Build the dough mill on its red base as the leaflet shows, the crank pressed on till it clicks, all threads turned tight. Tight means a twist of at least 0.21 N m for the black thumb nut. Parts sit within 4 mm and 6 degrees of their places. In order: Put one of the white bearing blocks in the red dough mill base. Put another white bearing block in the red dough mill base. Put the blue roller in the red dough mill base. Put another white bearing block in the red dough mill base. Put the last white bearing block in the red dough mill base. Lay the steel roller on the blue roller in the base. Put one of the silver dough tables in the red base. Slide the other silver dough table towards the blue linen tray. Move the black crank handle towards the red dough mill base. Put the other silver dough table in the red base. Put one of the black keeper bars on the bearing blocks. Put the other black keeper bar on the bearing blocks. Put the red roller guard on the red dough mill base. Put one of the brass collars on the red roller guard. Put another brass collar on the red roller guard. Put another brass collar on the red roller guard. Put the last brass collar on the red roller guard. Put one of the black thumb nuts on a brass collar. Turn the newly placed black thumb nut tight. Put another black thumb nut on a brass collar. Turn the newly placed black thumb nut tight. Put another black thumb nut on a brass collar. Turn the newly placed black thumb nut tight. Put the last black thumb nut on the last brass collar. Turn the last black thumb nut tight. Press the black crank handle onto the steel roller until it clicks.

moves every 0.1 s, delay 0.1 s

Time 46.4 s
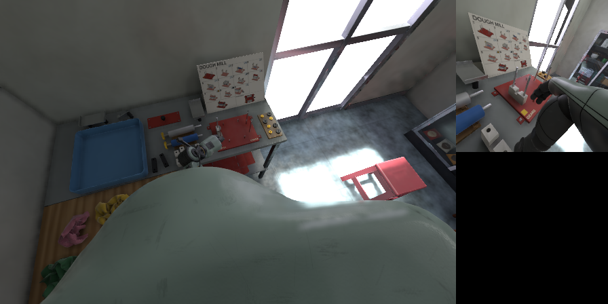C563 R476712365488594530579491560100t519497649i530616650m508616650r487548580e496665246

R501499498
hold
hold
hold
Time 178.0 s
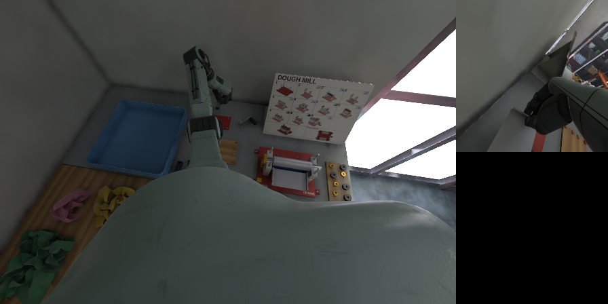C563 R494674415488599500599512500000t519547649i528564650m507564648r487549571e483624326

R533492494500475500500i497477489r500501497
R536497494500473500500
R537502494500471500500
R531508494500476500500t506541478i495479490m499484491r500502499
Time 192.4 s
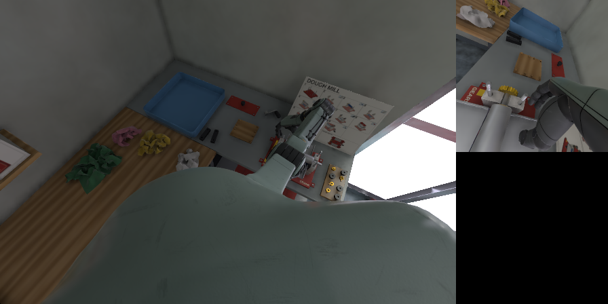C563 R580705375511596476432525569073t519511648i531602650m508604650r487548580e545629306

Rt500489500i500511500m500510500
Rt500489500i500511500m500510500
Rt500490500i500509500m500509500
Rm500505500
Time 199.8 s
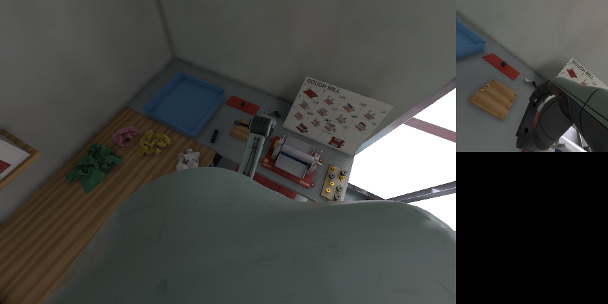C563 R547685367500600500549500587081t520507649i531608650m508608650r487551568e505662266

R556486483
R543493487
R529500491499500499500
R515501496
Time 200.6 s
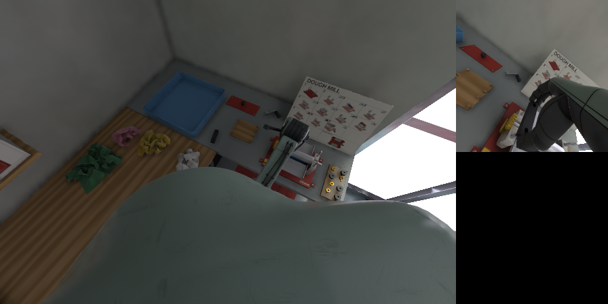C563 R568682361501600500549500587081t520507649i531608650m508608650r487551568e512661269

R500517500
R500520499
R500517500
R499510500
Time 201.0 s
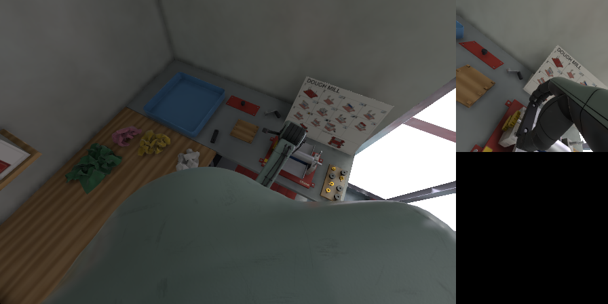C563 R568690361500600500549500587081t520507649i531608650m508608650r487551568e511661266

hold
hold
hold
R500507500500499501500
R500514500
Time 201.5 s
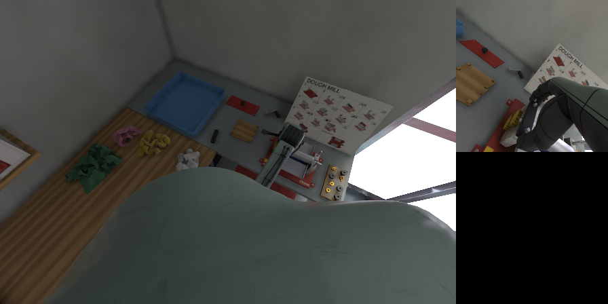C563 R568691361501600500549500587081t520507649i531608650m508608650r487551568e510662266

R500514499
R500510500
R500505500
hold
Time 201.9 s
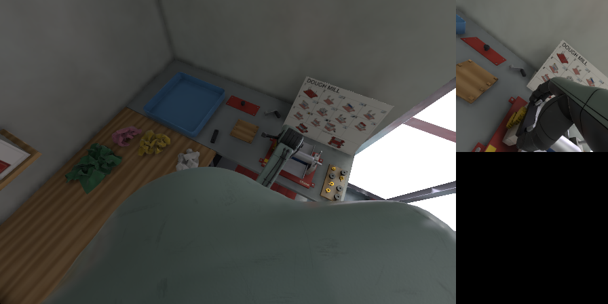C563 R568696361500600500548500588081t519507649i531608650m508608650r487551568e510662265

hold
Rt500522499i499489500m500489499
Rt500501500i500500501m500499500
Rt500499500i500501500m500501500
hold
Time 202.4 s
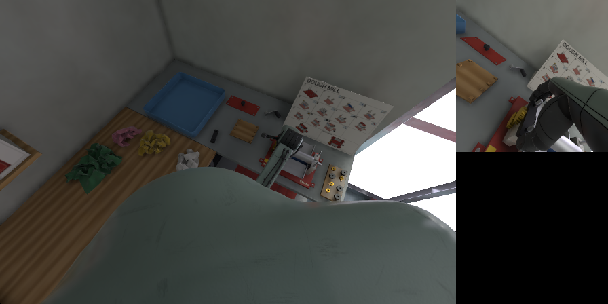C563 R568696361500600500548500588085t519505649i531609651m509609650r487551568e510662265

R500501500t501500500i500501500m500501500
Rt501500500
Rt500496500i500505500m500505500r500500501
Rt500491500i500507500m500507500r500498505
Rm500505500r500497508
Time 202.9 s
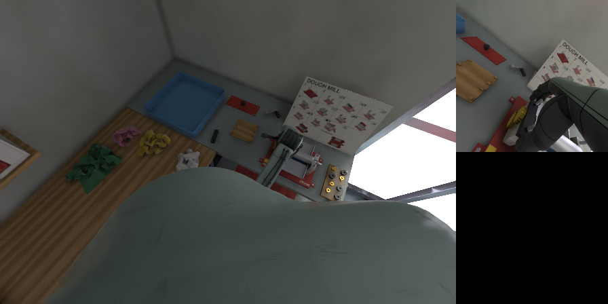C563 R568697361500600500548500588099t520498649i531616651m509615650r487550571e510662265

Rt500496500r500498508
Ri500499500r500499506
Rt500501500
R500493500i500499499r500500502
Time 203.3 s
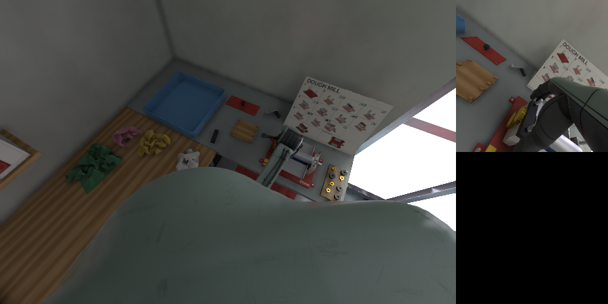C563 R568697361500600500548500588101t520496649i531616651m509616650r487548578e510662265

R500480500
R497472500500499500500
R491473498500497500500
R478480496500491500500
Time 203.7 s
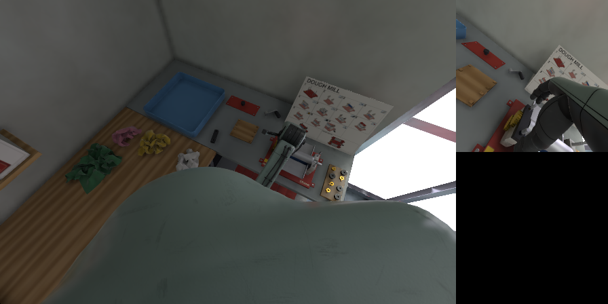C563 R566686361500600500546500589100t520496649i531616650m509616650r487548579e510661266

R460489492500482500500
R445496490500476500500
R437502489499474500500
R435506488499473501500
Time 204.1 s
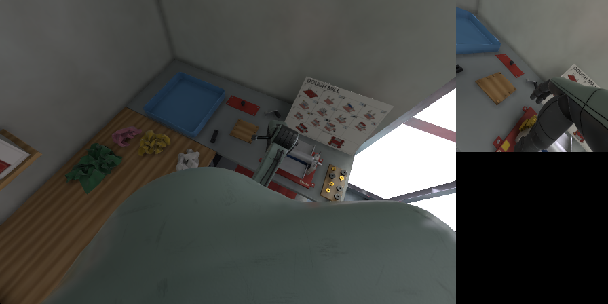C563 R544684357501600500515500599100t520496649i531616650m509616650r487548579e504663259

R435508488500472501500
R435508488500471502500
R434509488499471502500
R436510488499473501500
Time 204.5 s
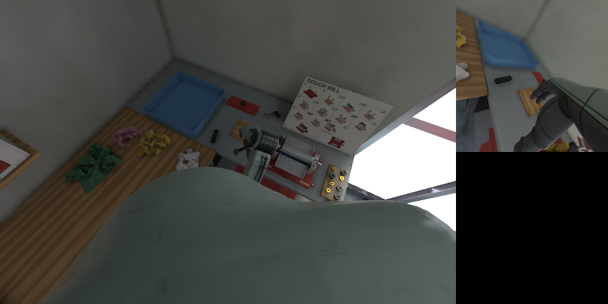C563 R512688351501600500468501595100t520496649i531616650m509616650r487548579e498665251

R440512489500474501500
R450513491500478502500
R465513493500485502500
R480510496500492502500
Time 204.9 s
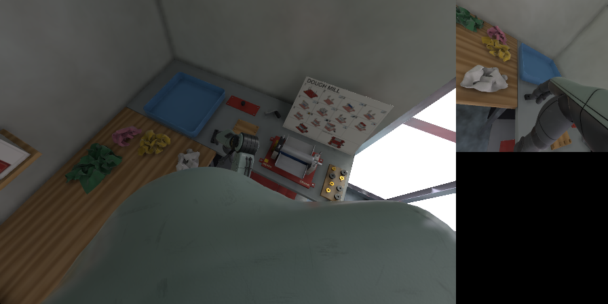C563 R493693347501600500443500582100t520496649i531616650m509616650r487548579e496665247

R492505499
hold
hold
R500500500500500500500
hold
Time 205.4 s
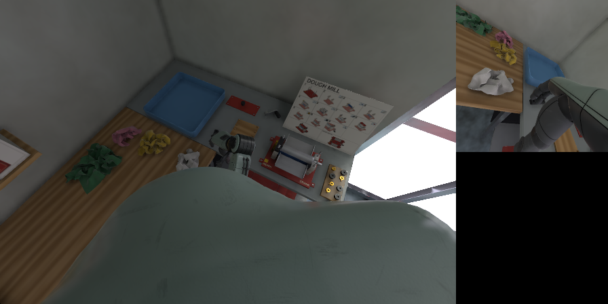C563 R492694347500600500442500581100t520496649i531616650m509616650r487548579e496665246

hold
B501500497
B504500489
B508500479
R501501501 B511500471
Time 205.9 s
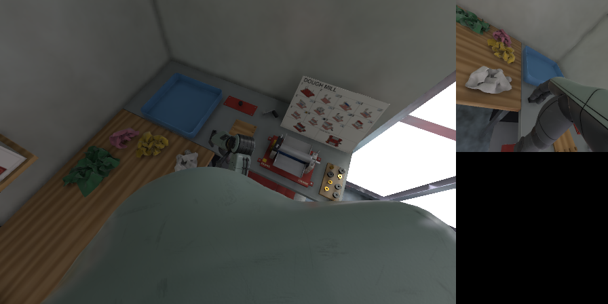C563 R492693348500600500442500581100t520496649i531616650m509616650r487548579e496665247

B514500464
B517499456
B519499450
B520499447
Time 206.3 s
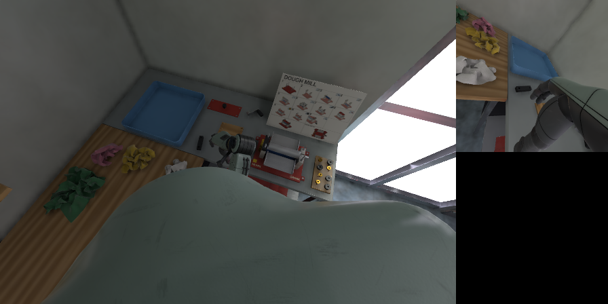C563 R492694347500600500442500581100t520496649i531616650m509616650r487548579e496665245

B520499446
B519499447
B518499450
B517500454
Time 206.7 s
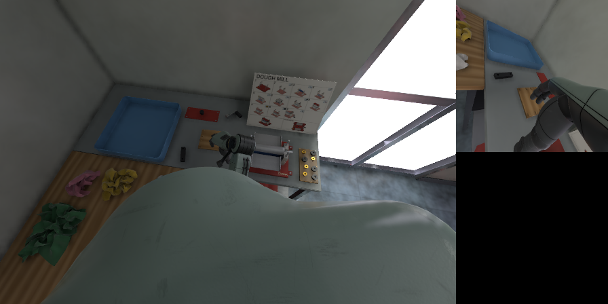C563 R492694347500600500442500581100t520496649i531616650m509616650r487548579e496665245

B514500460
B511500467
B508500476
B504500486
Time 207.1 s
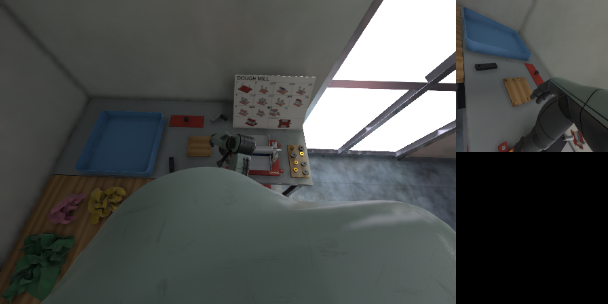C563 R492694347500600500442500581100t520496649i531616650m509616650r487548579e496665246

R499499499
hold
hold
hold
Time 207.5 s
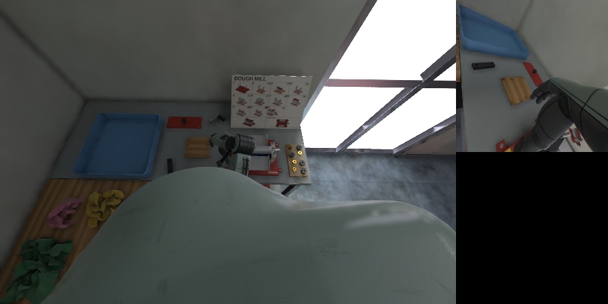C563 R492693347500600500442500581100t520496649i531616650m509616650r487548579e496665247

hold
hold
hold
hold
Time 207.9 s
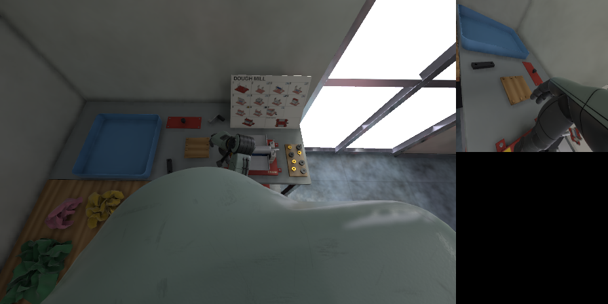C563 R492694347500600500442500581100t520496649i531616650m509616650r487548579e496665246

R489503500500495500500
R475506500500489500500
R461509500500482500500
R450511500500477500500
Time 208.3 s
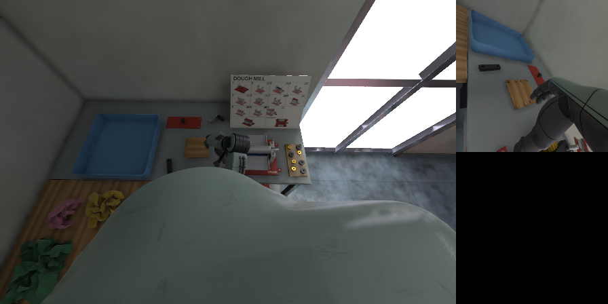C563 R479697347501600500426500568100t520496649i531616650m509616650r487548579e496665248

R444512501500475500500
R442513500500473501500
R440513500500472502500
R440514501500473502500
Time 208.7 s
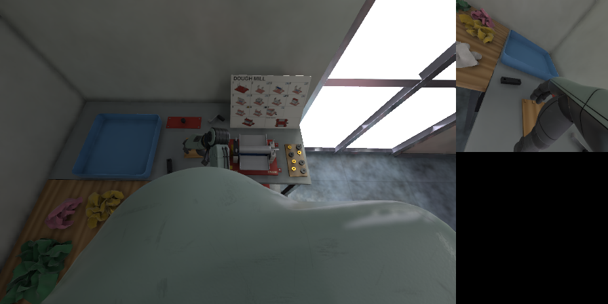C563 R456702347501600500407501537100t520496649i531616650m509616650r487548579e495664258

R440514501500473501500
R441514500500473501500
R444515500500475502500
R451516500500478502500
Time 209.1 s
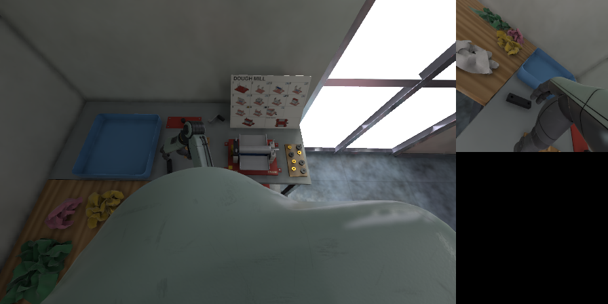C563 R431709347501600500400501497100t520496649i531616650m509616650r487548579e487661272

R464515500500483501500
R478513500500489501500
R490507500
hold
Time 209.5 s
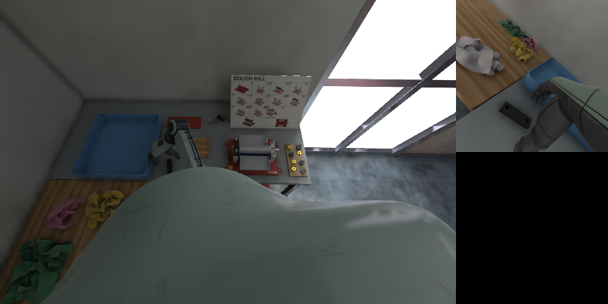C563 R420714347501600499402501480100t520496649i531616650m509616650r487548579e482658280

R500500500
R500500500
hold
hold
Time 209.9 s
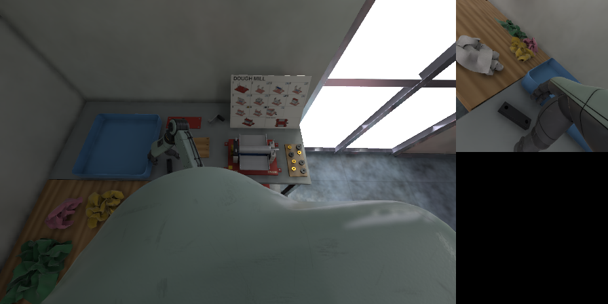C563 R419714348500600500402500480100t520496649i531616650m509616650r487548579e482658280

Rt500502500i500495500m500497500
Rt500506500i500492500m500493500
Rt500509500i500490500m500490500
Rt500510499i500490500m500489500
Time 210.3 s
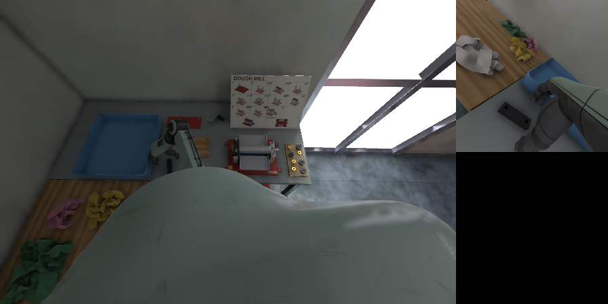C563 R419714348500600500402500480087t520502649i531608650m509609650r487548579e482658280

Rt500510499i500489500m500489500
Rt499510500i500489500m500490500
Rt499510500i500489500m500490500
Rt500511500i500489500m500489500
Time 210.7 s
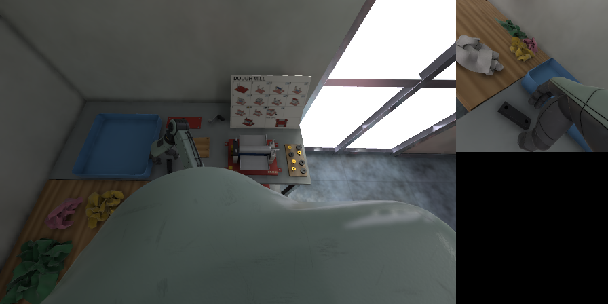C563 R419714348500600500402500480061t519515649i531594650m509596650r487548579e482658280

Rt500510500i500494500m500489500
Rt500509500i500495500m500495500
Rt500502500i500496500m500496500
Rt500503500
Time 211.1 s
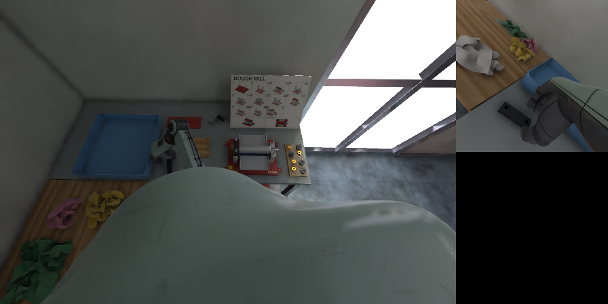C563 R419714348500600500402500480041t519526649i531586650m509586650r487548579e482658280

Rt500502500i499499500m500497500
Rt501514498i499494499m499493498r500500498
Rt500501500i500500501m499500500r500500501
Rt500498500i500501500m500502500r500500501
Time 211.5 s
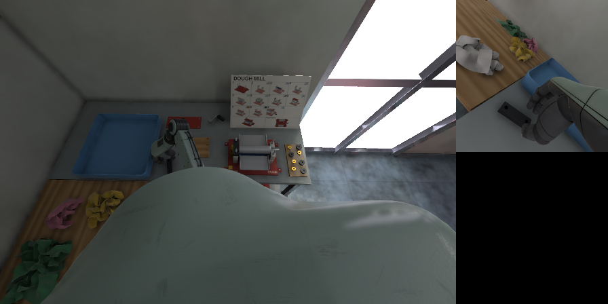C563 R419714348500600500402500480031t520532648i530582650m508582649r487548579e482658280

hold
Ri500501500
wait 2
R501502500
R502505499
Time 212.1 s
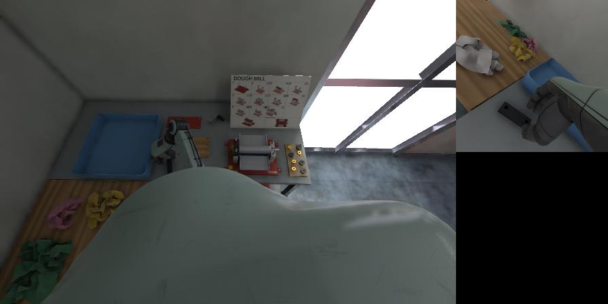C563 R419714348500600500402500480037t519528648i531584650m508584650r487548580e482658280

R502509499
R501512500
R500512500
R500510500
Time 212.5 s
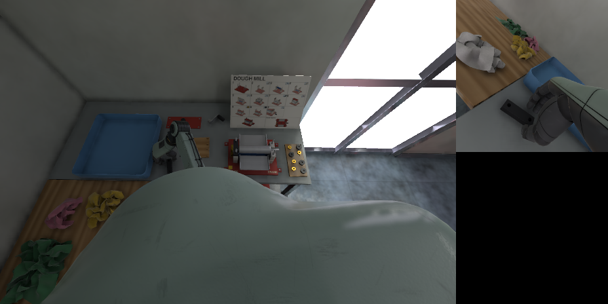C563 R420719347500600499402500480037t519528648i531584650m508584650r487548580e482658280

R500506500
hold
hold
Rt500501500i500498500m500499500
Rt500504500i500494500m500495500
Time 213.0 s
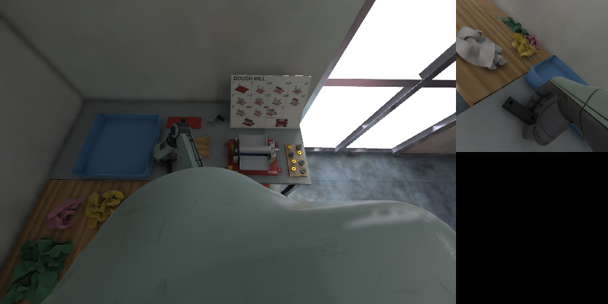C563 R420721347500600500402500480037t519528648i531584650m508584650r487548580e482658280

Rt500508500i500491500m500492500
Rt500510500i500490500m500490500
Rt500510500i500494500m500495500
Rt500498500i500499499m500495500
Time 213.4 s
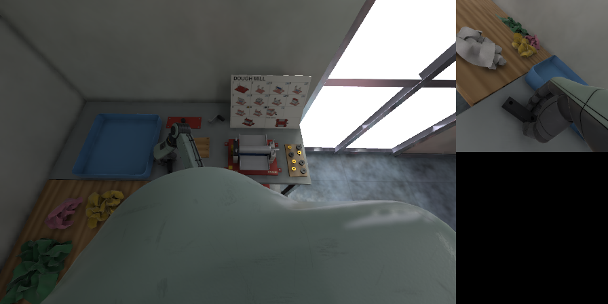C563 R420721347500600500402500480021t519535649i531575651m508575650r487548580e482658280

Rt501513496i499492497m499494497r500500498
Rt503528489i498484494m499487493r500500496
R500498500t505541482i497479492m499483491
R502486500500501501500r500500496
